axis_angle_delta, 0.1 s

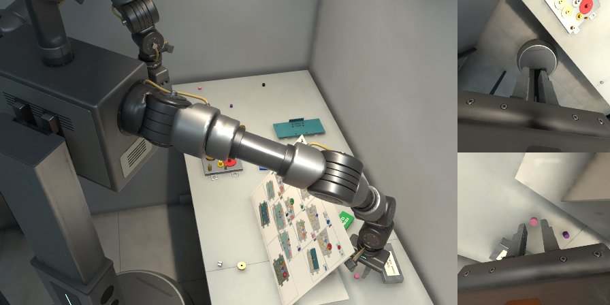R 254 -747 38, 0 0 -100, 12 99 0, 26. L 371 5 315, 0 0 -100, -34 -94 0, 19. Base. Camera -530 -716 1231, 62 32 -72, 46 -89 1

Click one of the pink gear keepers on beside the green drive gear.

right position: 0.1 0.0 -1.9; rotation: -0.86 -0.35 -0.38 0.1
left position: 0.1 0.0 0.0
base: 0.0 0.0 0.0
